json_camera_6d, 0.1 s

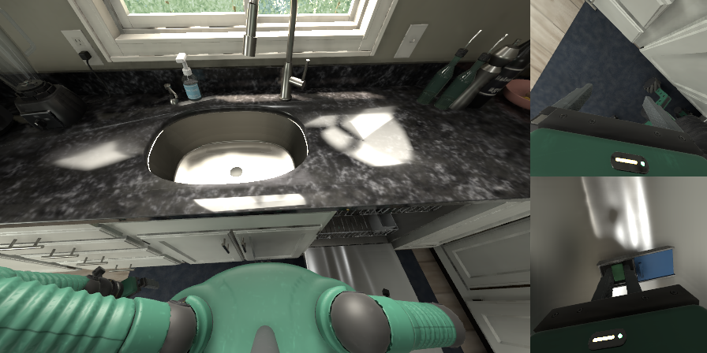R 564 721 935, 0 60 80, 100 -5 3, 24. L -480 453 676, 1 58 81, 86 -42 30, 110. Base. Camera 1364, 0 -58 -81
{"right": {"position": [0.564, 0.721, 0.935], "rotation": [-0.054, -0.795, 0.604, 0.999, -0.045, 0.030], "gripper": 0.024}, "left": {"position": [-0.480, 0.453, 0.676], "rotation": [-0.518, -0.695, 0.499, 0.855, -0.425, 0.297], "gripper": 0.110}, "base": [0.000, 0.000, 0.000]}

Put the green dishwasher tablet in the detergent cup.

{"right": {"position": [0.564, 0.721, 0.935], "rotation": [-0.054, -0.795, 0.604, 0.999, -0.045, 0.030], "gripper": 0.034}, "left": {"position": [-0.480, 0.453, 0.676], "rotation": [-0.518, -0.694, 0.500, 0.855, -0.425, 0.297], "gripper": 0.110}, "base": [0.000, 0.000, 0.000]}
